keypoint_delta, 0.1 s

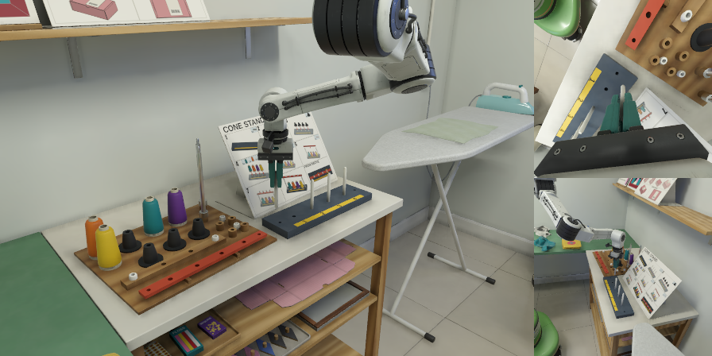R 16 456 1095, 0 100 0, -100 0 6, 9. Base. Camera 1396, -1 38 93, 100 2 0

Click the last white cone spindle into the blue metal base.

R536503506492499499509500498
